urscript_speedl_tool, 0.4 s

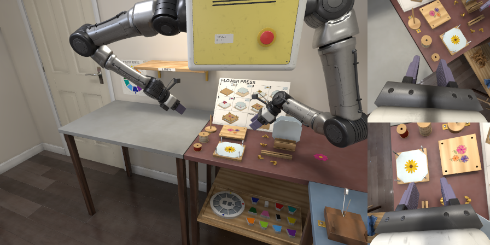R 327 492 993, -62 74 24, 34 -2 94, 50. L -38 405 1017, 62 71 33, 47 0 -88, 40. Base. Camera 633, -2 43 90, 100 5 0

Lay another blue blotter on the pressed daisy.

speedl(in_tool([-0.105, 0.147, -0.204, -0.08, 0.06, 0.05]), a=5) # right
rq_move(179) # right
speedl(in_tool([0.000, 0.000, 0.000, 0.00, 0.00, 0.00]), a=5) # left
rq_move(147) # left
set_base([0.000, 0.000, 0.000])
